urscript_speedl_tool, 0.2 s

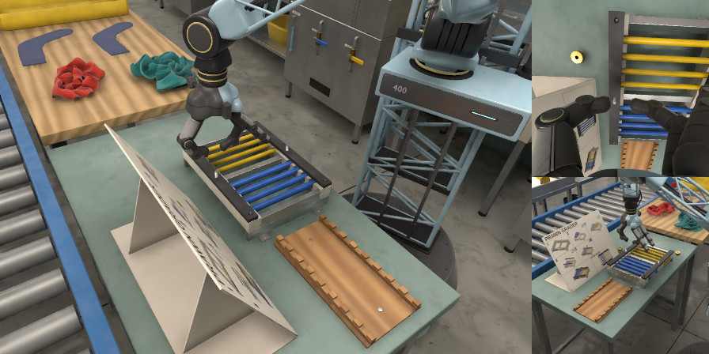R -91 534 738, -1 100 0, 82 1 57, 30, tips 0 -28 158, 30 125 157, 0 25 160, -30 125 157. Base. Camera 1415, 3 63 77, 100 -5 0

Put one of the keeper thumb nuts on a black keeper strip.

speedl(in_tool([0.000, 0.000, 0.000, 0.00, 0.00, 0.00]), a=5)
rq_move(163)
set_thumb([0.000, -0.093, 0.070])
set_index([0.000, -0.054, 0.042])
set_middle([0.000, 0.097, 0.066])
set_ring([0.000, -0.052, 0.039])
set_base([0.000, 0.000, 0.00])
